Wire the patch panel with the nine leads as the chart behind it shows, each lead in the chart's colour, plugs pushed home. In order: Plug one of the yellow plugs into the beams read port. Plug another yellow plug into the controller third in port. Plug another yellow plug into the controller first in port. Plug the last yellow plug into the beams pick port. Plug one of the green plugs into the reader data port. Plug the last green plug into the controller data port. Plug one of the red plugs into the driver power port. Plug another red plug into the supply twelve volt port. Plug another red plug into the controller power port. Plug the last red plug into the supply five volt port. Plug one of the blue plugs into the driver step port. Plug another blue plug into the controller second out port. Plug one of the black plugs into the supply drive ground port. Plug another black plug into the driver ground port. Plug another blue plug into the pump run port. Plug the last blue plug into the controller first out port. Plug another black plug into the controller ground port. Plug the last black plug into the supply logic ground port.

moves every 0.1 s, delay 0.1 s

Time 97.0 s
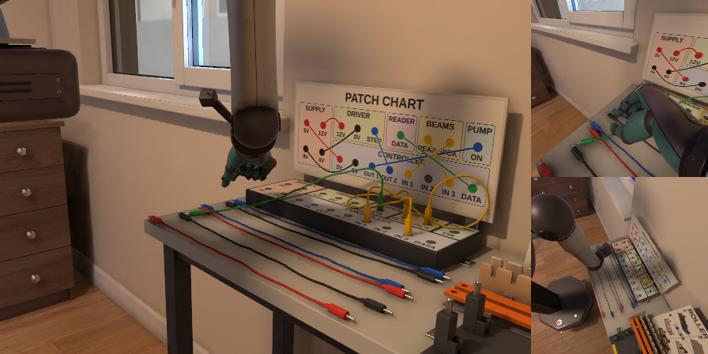C515 R481568493454580538544484588005t516532624i516562626m506544574r490540566l479539559e490447431

R485508506495478502500
R485508505495478502500
R485508505495478502500
R486509504495478503500
R487509504495478503500
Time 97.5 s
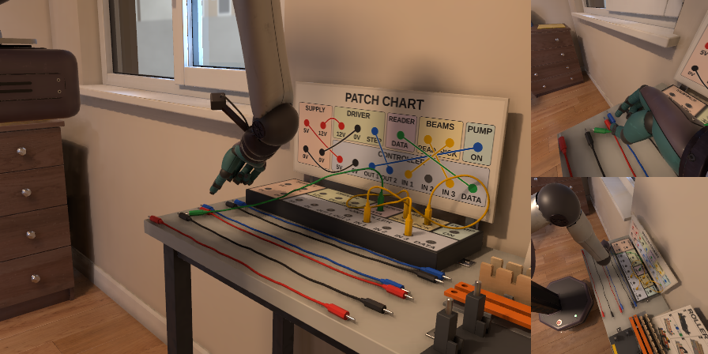C515 R473572495442581511509493599005t516532624i516562626m506544574r490540566l479539559e485451447

R487510504495477503500
R487511504496478503500
R489514503497480503500
R491516502497483503500e495526519
R494512500498488502500
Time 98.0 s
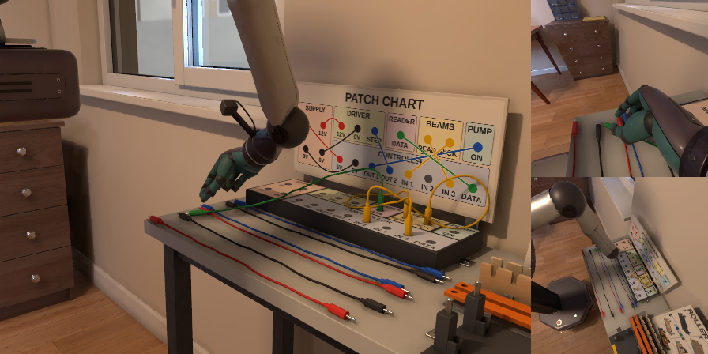C515 R468578496439578486476499597005t516532624i516562626m506544574r490540566l479539559e481460459

hold
hold
hold
hold
R497502499
R495504498500501500500
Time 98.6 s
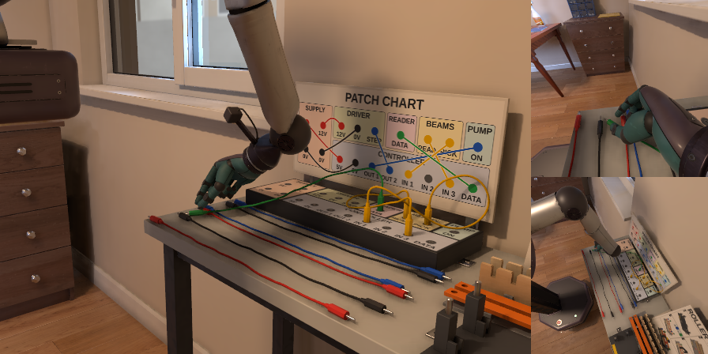C515 R467580496439577480469500595005t516532624i516562626m506544574r490540566l479539559e481462460

R495509498
R498511498
R500510499
hold
R501502500
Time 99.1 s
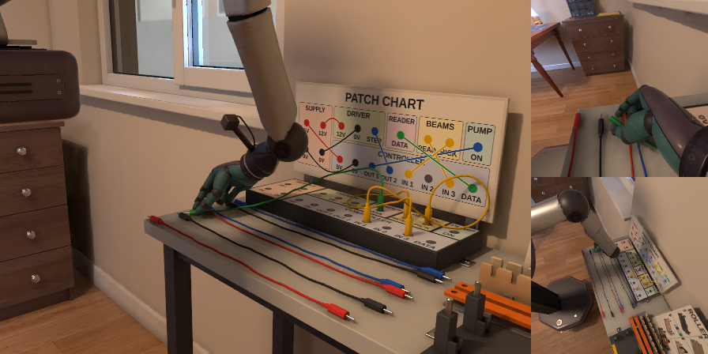C515 R465584496439577480470500595005t516532624i516562626m506544574r490540566l479539559e481465461

R502501501
R502502501
R502503500
R501503500t499500501i499500500
R501503499t498501501
